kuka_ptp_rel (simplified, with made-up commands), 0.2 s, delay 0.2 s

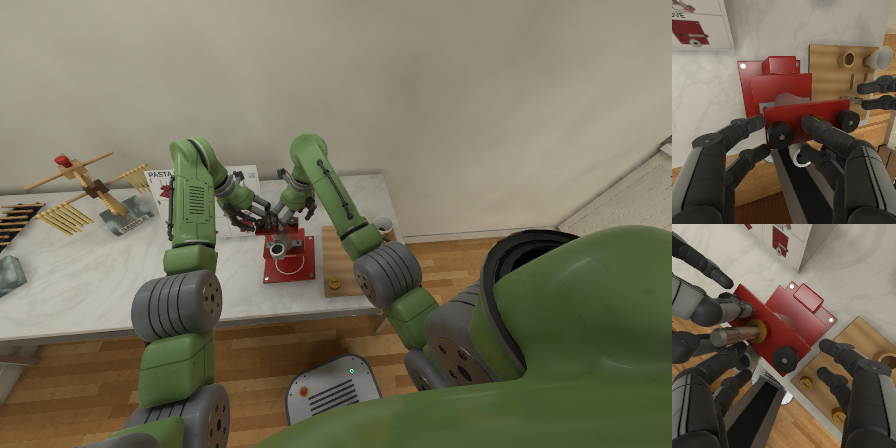R joints -11 -6 95 22 63 -129 126, 542 -41 283, 8 29 -95, 45 -86 -23, 81, tips 19 -49 147, 18 48 148, -18 47 148, -18 -47 147. L joints -8 15 79 13 145 140 -150, 568 57 281, -8 -29 -95, -32 -90 30, 39, tips 19 27 147, 18 -28 147, -18 -23 146, -18 28 147. Torso joints 793. Base. Camera 102 -24 830, 56 -20 -81, -34 -94 0

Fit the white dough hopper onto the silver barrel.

R: PTP_REL {A1 1.22, A2 -7.32, A3 0.68, A4 12.63, A5 0.02, A6 -2.69, A7 0.46}
R: GRIP(90.4)
R: SET_ring({ring_x 0.0, ring_y 1.0, ring_z 0.6})
L: PTP_REL {A1 2.43, A2 -5.63, A3 5.11, A4 4.48, A5 1.64, A6 -1.18, A7 -0.41}
L: GRIP(45.7)
L: SET_thumb({thumb_x 0.4, thumb_y -1.9, thumb_z 0.1})
L: SET_middle({middle_x 0.0, middle_y 4.9, middle_z 0.1})
